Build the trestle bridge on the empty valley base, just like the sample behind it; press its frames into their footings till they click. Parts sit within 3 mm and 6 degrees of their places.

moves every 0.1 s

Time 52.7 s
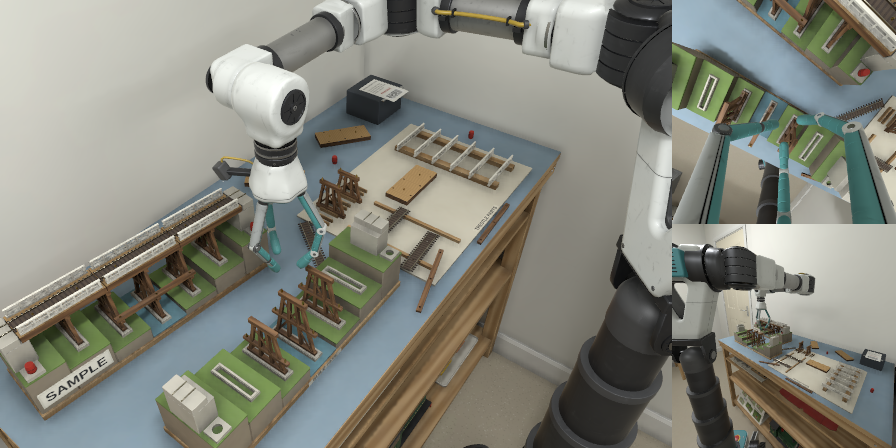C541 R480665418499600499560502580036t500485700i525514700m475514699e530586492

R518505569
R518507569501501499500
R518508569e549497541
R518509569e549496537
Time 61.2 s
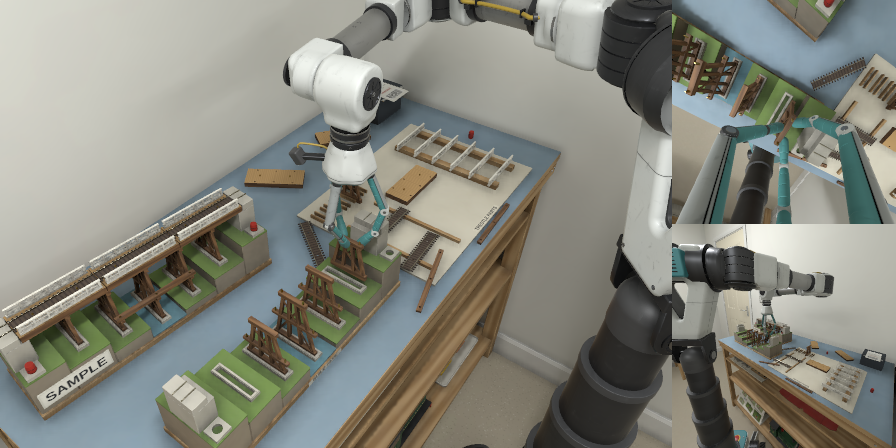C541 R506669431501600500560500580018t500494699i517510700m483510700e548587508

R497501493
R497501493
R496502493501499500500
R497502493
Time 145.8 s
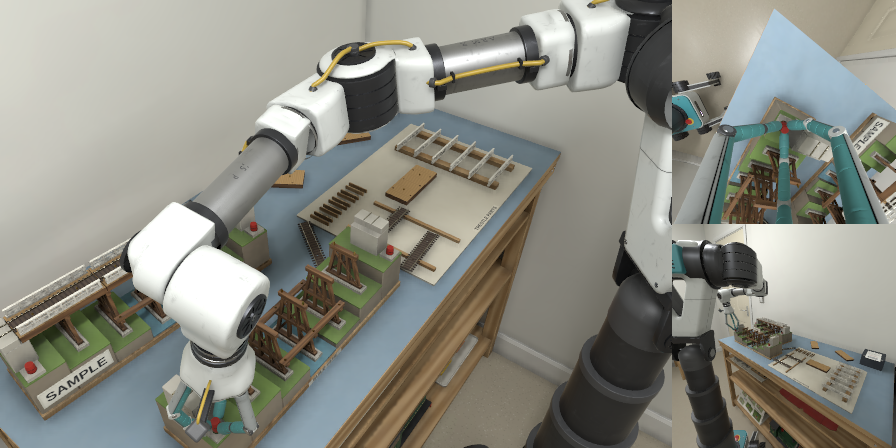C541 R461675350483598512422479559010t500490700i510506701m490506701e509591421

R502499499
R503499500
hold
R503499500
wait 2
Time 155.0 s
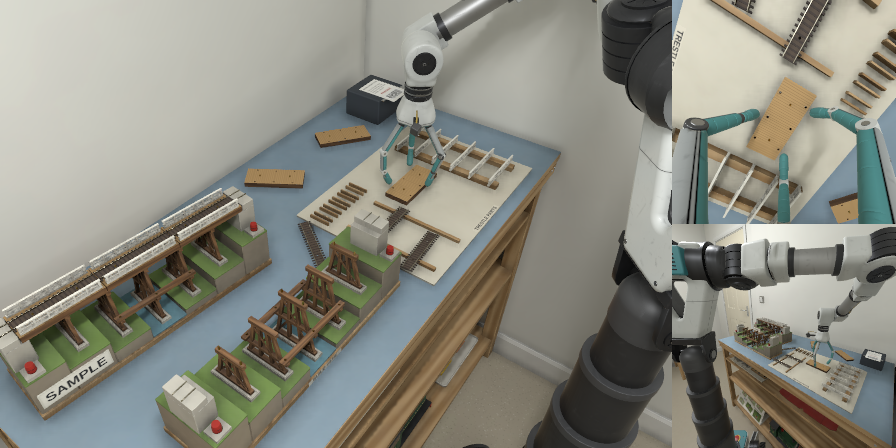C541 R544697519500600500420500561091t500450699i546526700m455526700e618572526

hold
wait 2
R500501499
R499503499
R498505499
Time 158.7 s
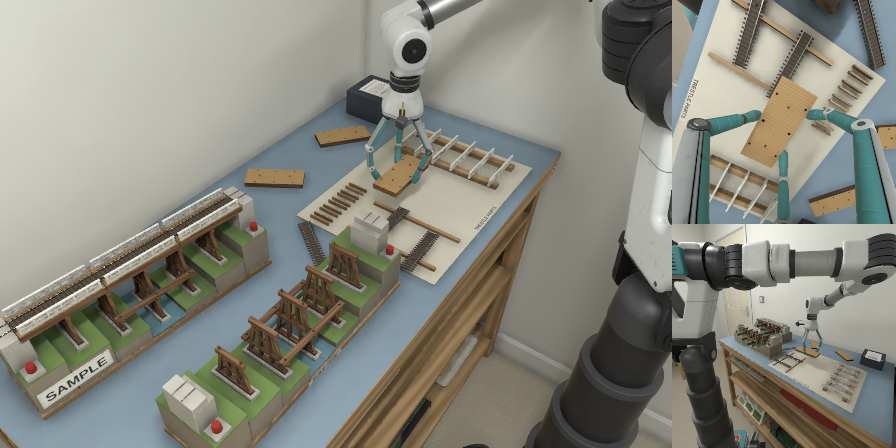C541 R533682501500600500420500561076t500455700i538521700m461521700e611574526

R469456443
R469457443
R468459442
R467462440
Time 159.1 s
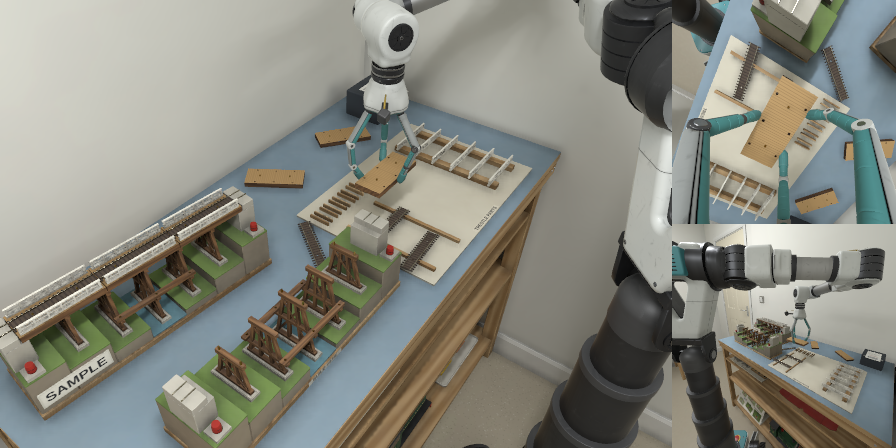C541 R523668483500600500420500561076t500455700i538521700m461521700e598577526

R466469438
R465477436
R464485434e430508481
R464492433
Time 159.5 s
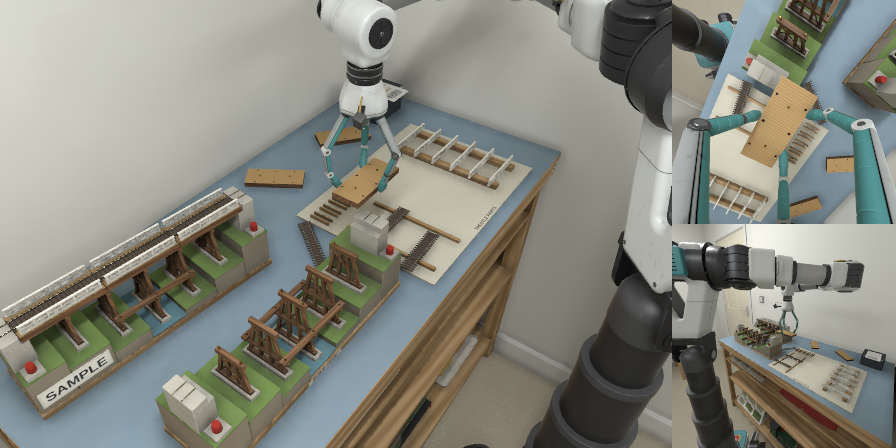C541 R511660464500600500420500561076t500455700i538521700m461521700e577581523

R463496432
R463498432
R463499432
R463499432
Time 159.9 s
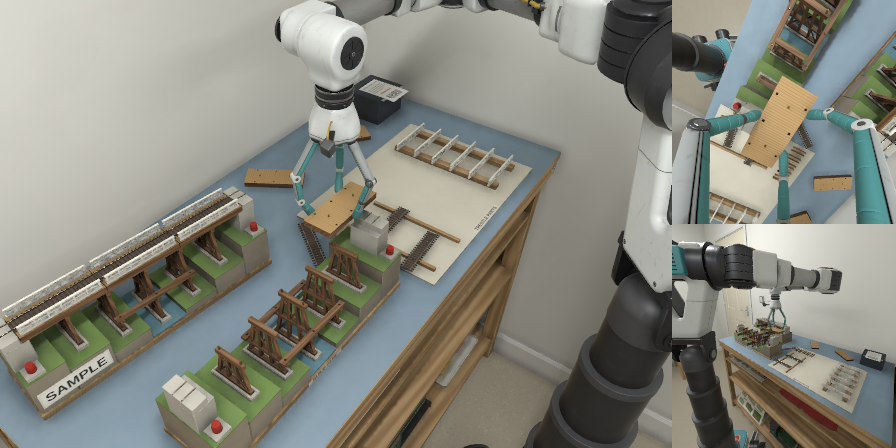C541 R499660443501600500420500561076t500455700i538521700m461521700e553583512

R463499432e442505455
R464498432
R464498432
R464498432
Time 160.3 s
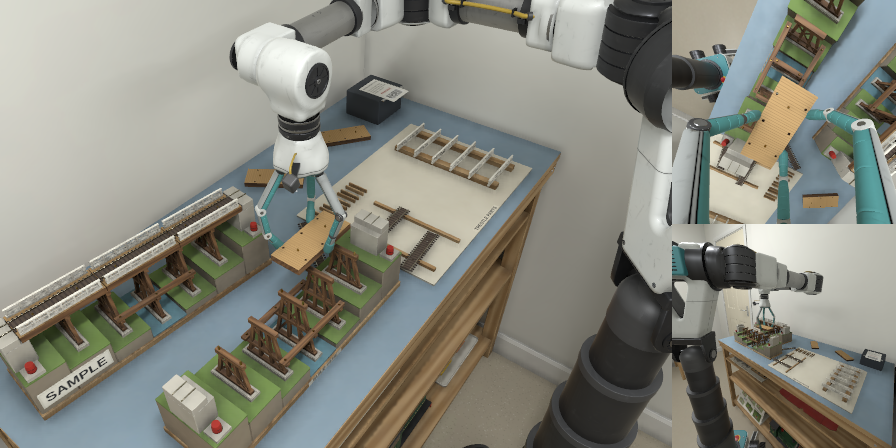C541 R487660422501600500420500561076t500455700i538521700m461521700e534585496

R463499432
R463498432
R463498432
R464498433
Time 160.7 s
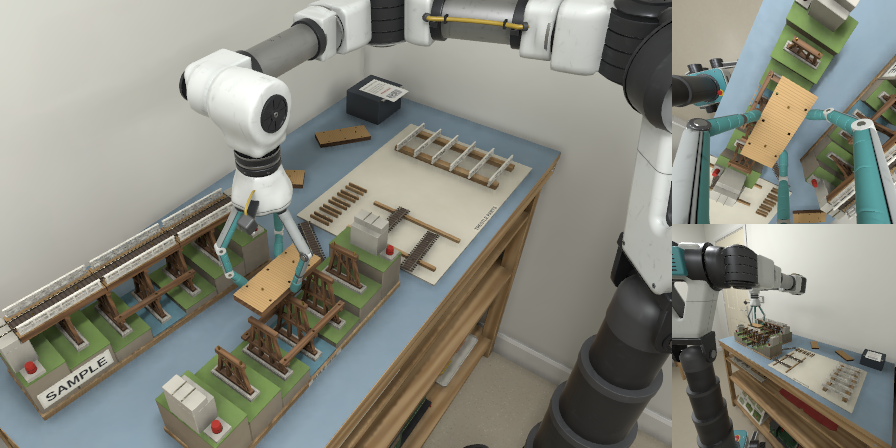C541 R474660401501600500420500561076t500455700i538521700m461521700e520586476

R466499437
R469500442
R474504451
R480508461
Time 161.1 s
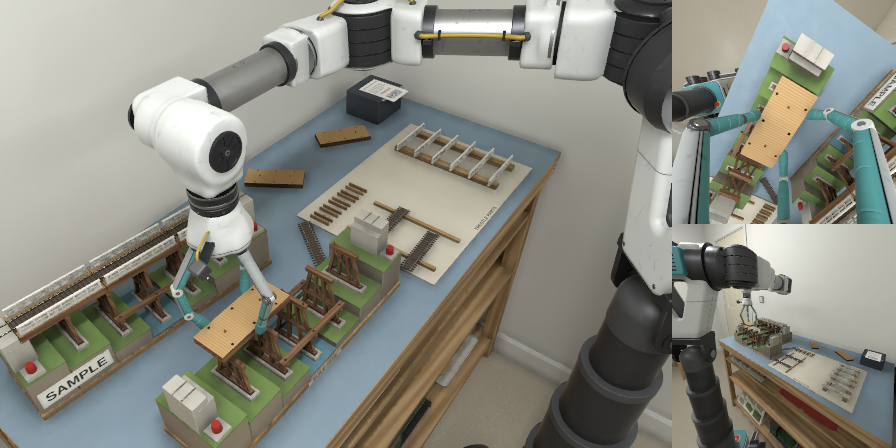C541 R463660382501600500420501561076t500455700i538521700m461521700e512586456

R488512475
R494513487
R498510495
hold
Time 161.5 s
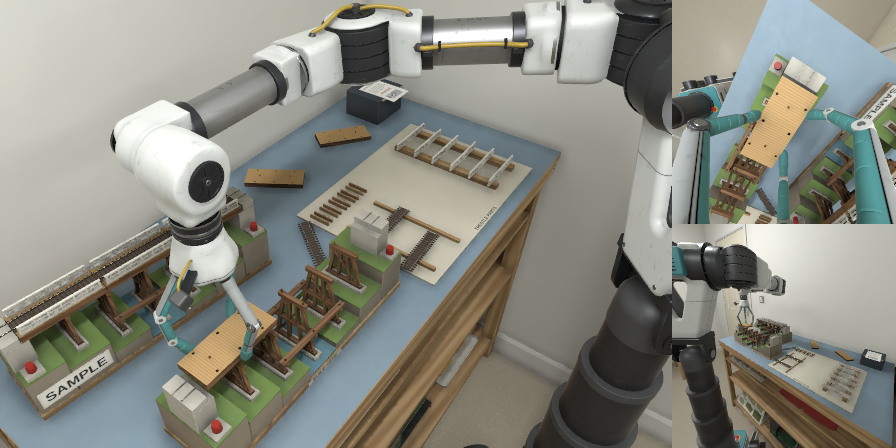C541 R460664376500600500420500561076t500455700i538521700m461521700e510588449

hold
hold
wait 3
R502499499
R503499500
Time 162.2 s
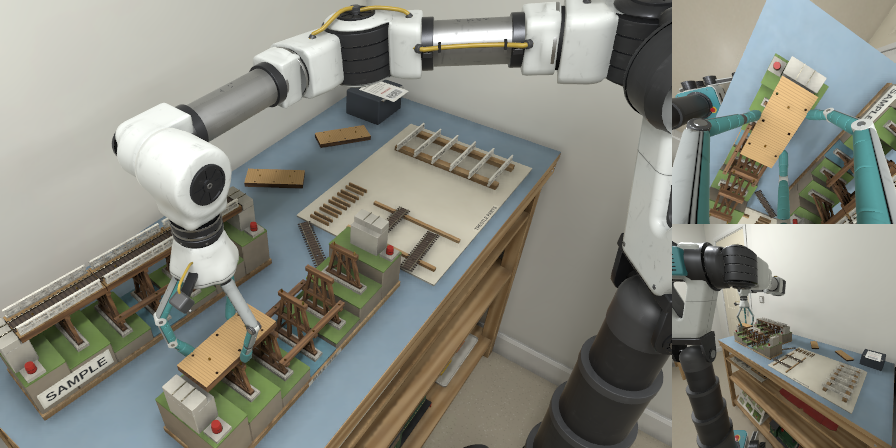C541 R460665376500600500420500561076t500455700i538521700m461521700e510589449

hold
hold
hold
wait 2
R500499497
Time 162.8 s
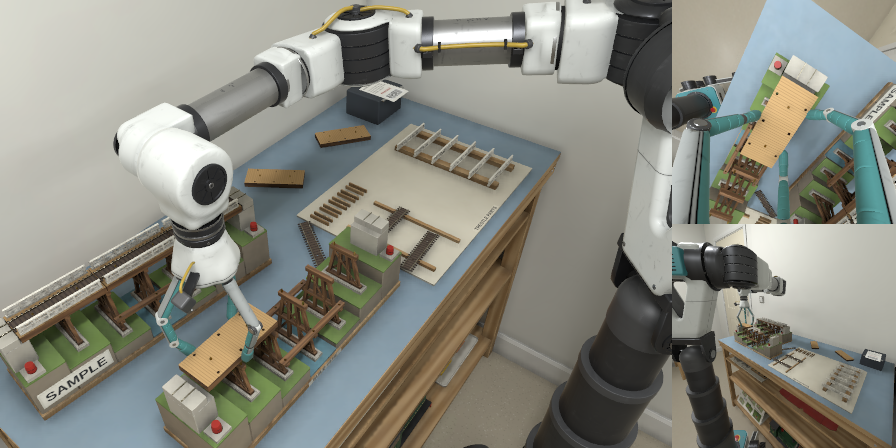C541 R460665376500600500420500561076t500455700i538521700m461521700e510589449

R499501496
R499502496
R500504497
R501503498
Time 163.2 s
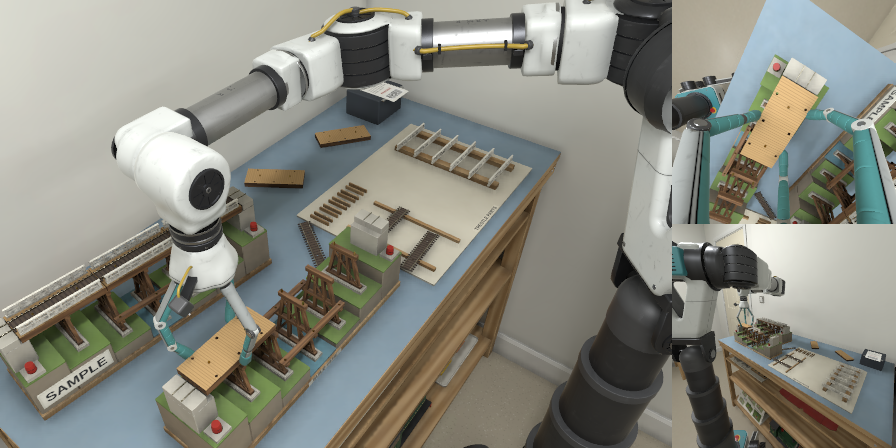C541 R459666375500600500420500561076t500455700i538521700m461521700e510589448

R501503498
R501502499
R501503499
R501503499
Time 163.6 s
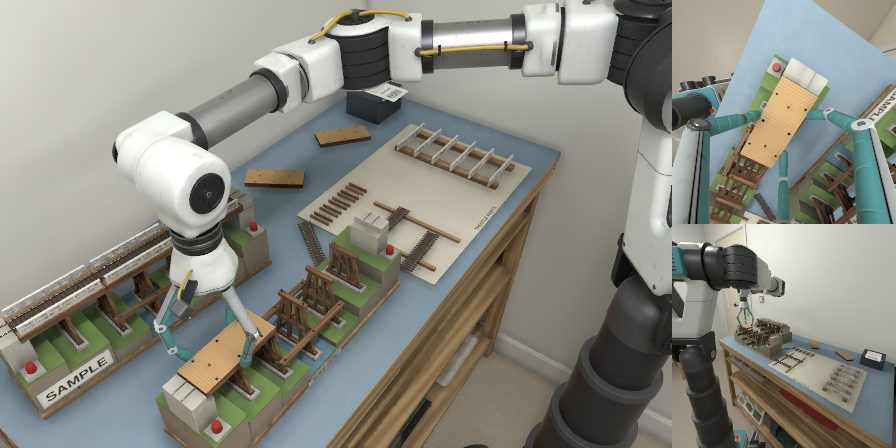C541 R459667375500600500420500561076t500455700i538521700m461521700e510590448

R501503499
R502502499
R502502499
R502502499
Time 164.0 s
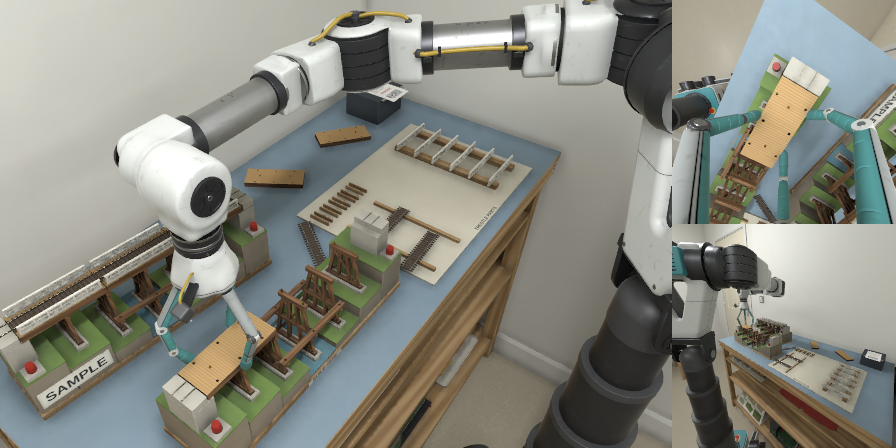C541 R460668375500600500420500561076t500455700i538521700m461521700e510590448

R501502499
R501501499
hold
hold
Rt500491500i508505500m492505500
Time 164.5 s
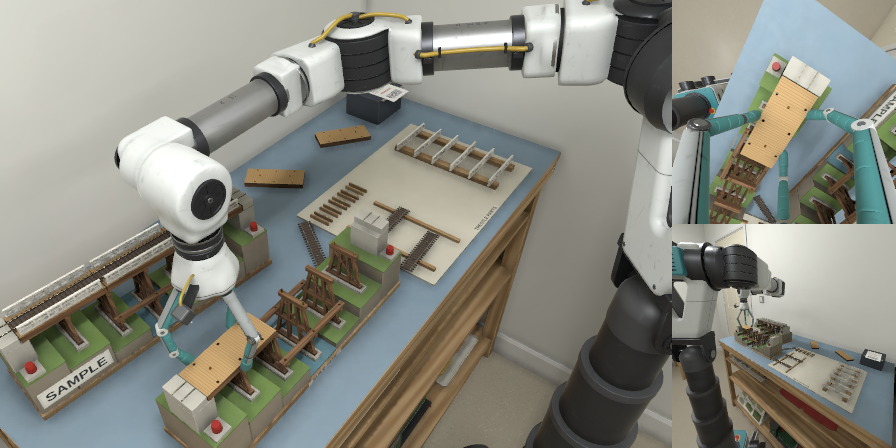C541 R460669375500600500420500561076t500455700i538521700m461521700e510591448

Rt500490500i509505500m491505500
Rt500490500i509505500m491505500
Rt500496500i506504500m495503500
Rt500502500i501501500m499501500
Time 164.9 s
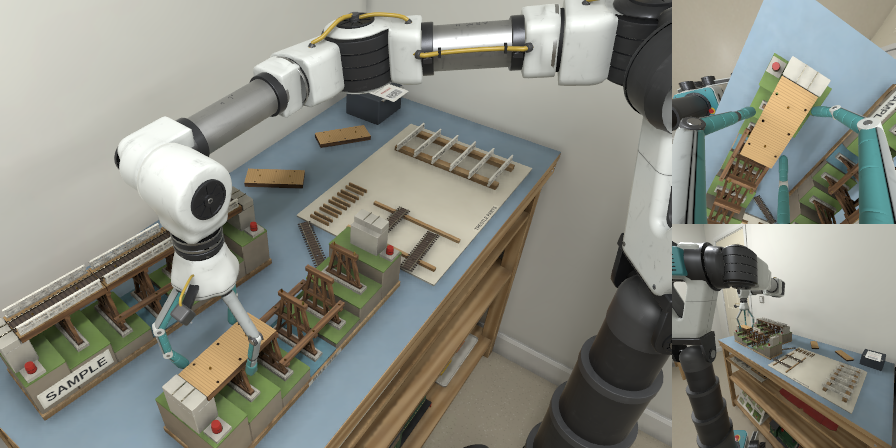C541 R459669375500600500420500561098t500444700i548527700m452527700e510591448

Rt500504500i499500500m501500500
hold
hold
hold
R501491500
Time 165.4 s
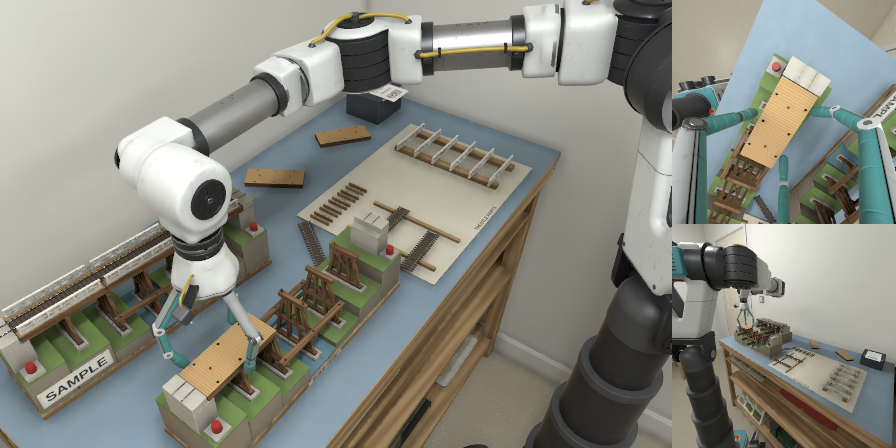C541 R459669375500600500420500561094t500448700i547526700m453527700e510591448

R502484502
R504478513
R508479526
R511483542500501500500
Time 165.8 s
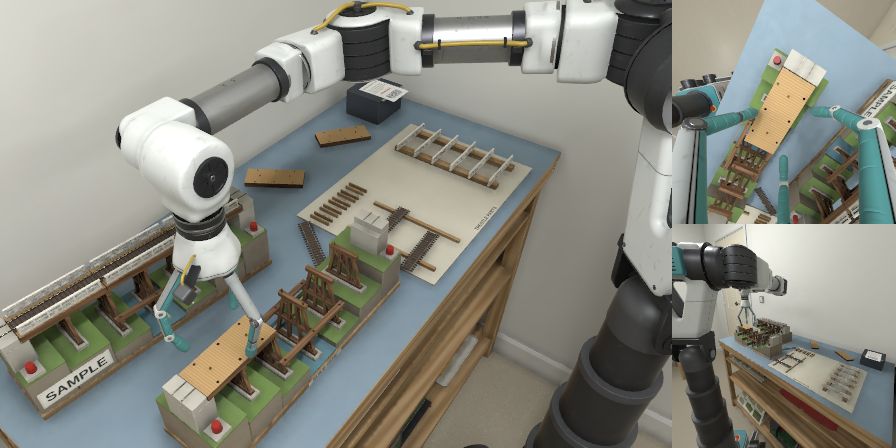C541 R461663379500600500420500561094t500448700i547526700m453527700e511588452

R514489554500502500500
R516492563500504500500
R517494569501505499500
R518495571501506499500
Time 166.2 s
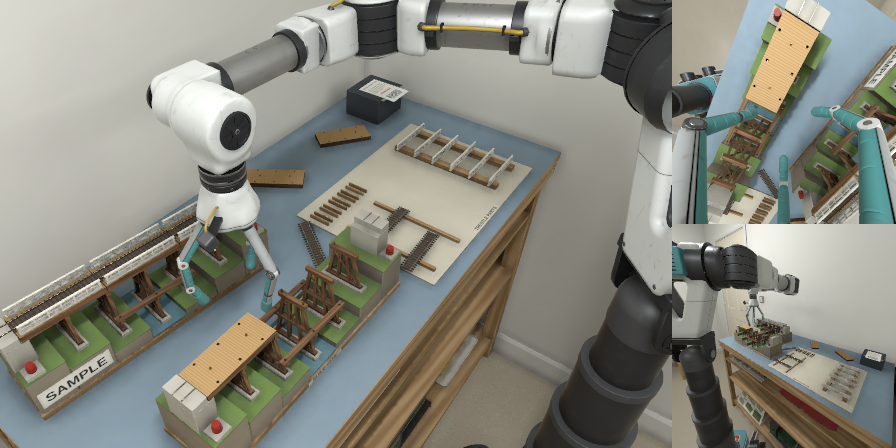C541 R465661399499600500423500564094t500448700i547526700m453527700e517587469

R518495572501507499500
R518495572500507499500
R518495572500508500500e538494555
R518495572500508500500
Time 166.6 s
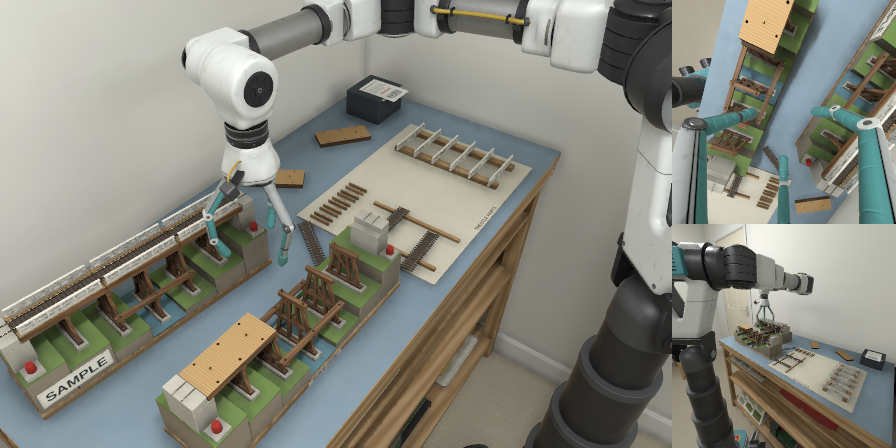C541 R470660423500600500428500570094t500448700i547526700m453527700e527586488

R518495571501508500500
R518495571501507499500
R518495571501507499500
R518496572500507499500
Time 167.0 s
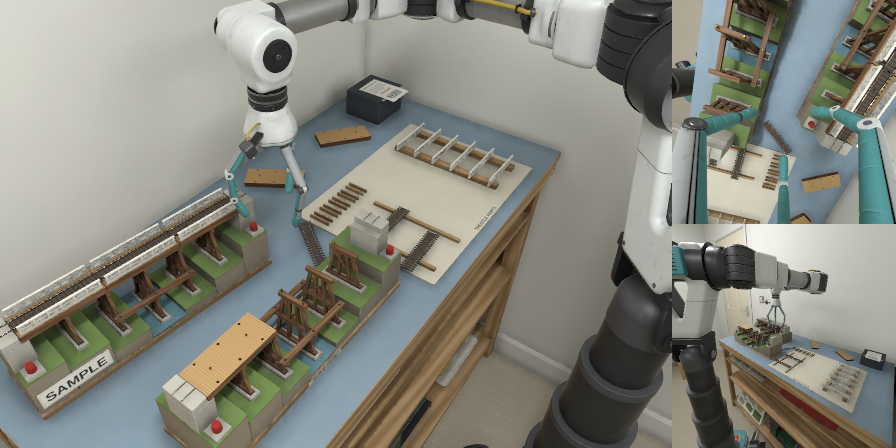C541 R476659446500600500434500575094t500448700i547526700m453527700e541584503

R518498572500507500500
R518502572500508500500
R518506571500508500500
R517512570501508500500
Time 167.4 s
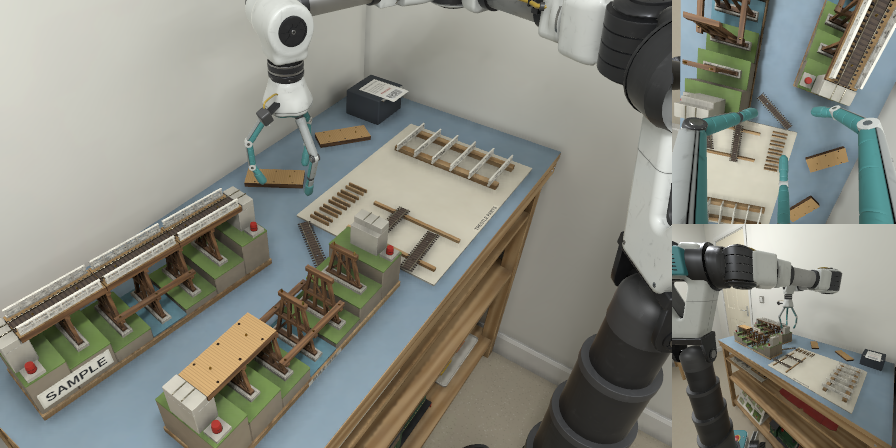C541 R481660469500600500441500581094t500448700i547526700m453527700e556583513

R517516570501507500500
R517519569501507500500
R517521569500507500500
R518522569500507500500
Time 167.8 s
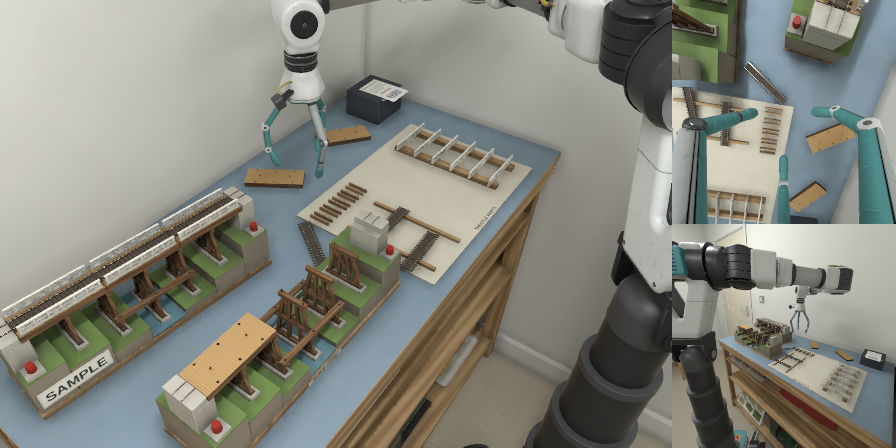C541 R486666491500600500447500585094t500448700i547526700m453527700e569583520

R518522569500508500500
R517521569501508500500
R517521569501508500500
R517521569501507500500
